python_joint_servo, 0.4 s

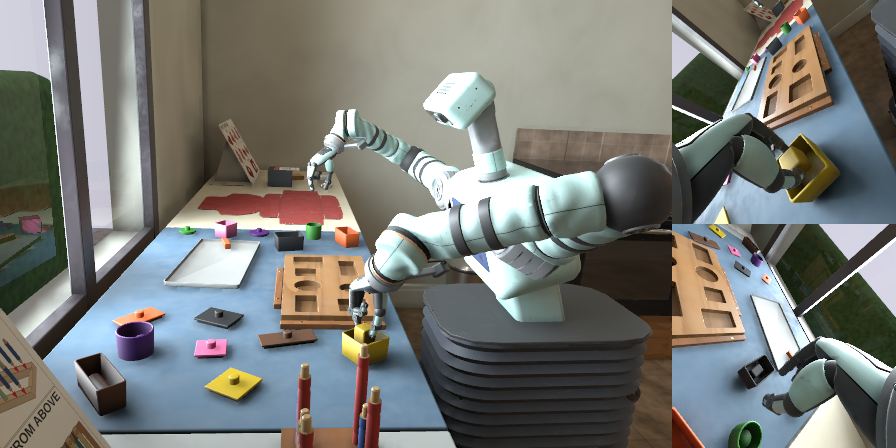R joints 22 96 25 115 130 -90 32, 480 -343 972, 0 0 -100, 86 50 0, 18, tips 13 18 104, 12 61 105, 6 36 62. L joints 48 122 -38 132 145 -40 -31, 417 288 856, 0 0 -100, -53 85 0, 15, tips 13 -20 104, 12 -57 105, 5 -37 58. Torso joints 104. Base. Camera 536 1065 1247, -7 -96 -26, -100 6 5
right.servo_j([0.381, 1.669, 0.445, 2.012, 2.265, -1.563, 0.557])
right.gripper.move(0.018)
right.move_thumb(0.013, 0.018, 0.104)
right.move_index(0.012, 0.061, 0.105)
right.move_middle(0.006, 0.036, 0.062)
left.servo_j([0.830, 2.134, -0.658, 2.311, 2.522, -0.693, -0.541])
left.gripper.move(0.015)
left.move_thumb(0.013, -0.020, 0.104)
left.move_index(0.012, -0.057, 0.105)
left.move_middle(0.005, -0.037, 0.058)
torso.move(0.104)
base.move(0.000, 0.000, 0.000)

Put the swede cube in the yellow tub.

right.move_middle(0.006, 0.037, 0.062)
left.servo_j([0.829, 2.136, -0.663, 2.313, 2.520, -0.687, -0.545])
left.gripper.move(0.016)
left.move_thumb(0.013, -0.019, 0.104)
left.move_index(0.012, -0.058, 0.105)
base.move(0.000, 0.000, 0.001)
